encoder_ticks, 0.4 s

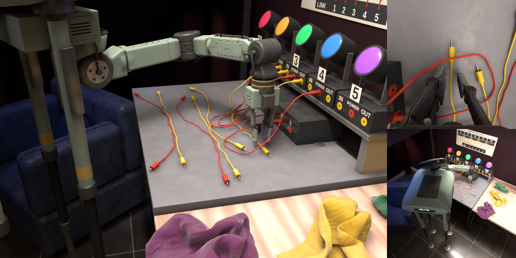R joints 0 92 82 100 -95 -93 15, 544 -410 39, -3 -6 -100, -90 43 0, 22. Torso joints 619. Base. Camera -224 -979 516, 60 67 -44, 75 -66 0
2052,3099,2985,3189,970,988,2213,22,619,0,0,2048

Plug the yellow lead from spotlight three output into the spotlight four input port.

2093,3082,3001,3165,993,1000,2206,22,619,0,0,2048
